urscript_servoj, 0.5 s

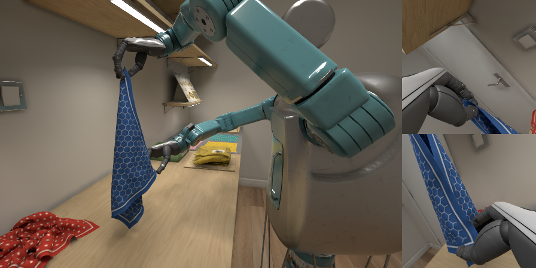R joints 74 34 -83 105 39 -21 102, 516 61 966, -13 88 -47, 98 17 4, 17, tips 15 31 125, 21 62 126, 4 63 126. L joints 143 -2 -114 70 78 -112 104, 569 112 1252, 26 38 -88, -51 -72 -47, 0, tips 15 -42 123, 21 -55 125, 4 -52 124. Torso joints 269. Base. Camera 251 617 1220, 19 -96 -22, -98 -20 1
servoj([1.2913, 0.5931, -1.4457, 1.8254, 0.6806, -0.3748, 1.7774]) # right
rq_move(211) # right
set_thumb([0.015, 0.031, 0.125]) # right
set_index([0.021, 0.062, 0.126]) # right
set_middle([0.004, 0.063, 0.126]) # right
servoj([2.5012, -0.0306, -1.9814, 1.2266, 1.3651, -1.9542, 1.8198]) # left
rq_move(255) # left
set_thumb([0.015, -0.042, 0.123]) # left
set_index([0.021, -0.055, 0.125]) # left
set_middle([0.004, -0.052, 0.124]) # left
set_torso([0.269])
set_base([0.000, 0.000, 0.0000])

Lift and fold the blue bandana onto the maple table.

servoj([1.1700, 0.5810, -1.3269, 1.9707, 0.4759, -0.5948, 1.9078]) # right
rq_move(195) # right
set_thumb([0.015, 0.028, 0.125]) # right
set_index([0.021, 0.066, 0.126]) # right
set_middle([0.004, 0.066, 0.126]) # right
rq_move(254) # left
set_thumb([0.016, -0.050, 0.120]) # left
set_index([0.021, -0.049, 0.123]) # left
set_middle([0.004, -0.051, 0.124]) # left
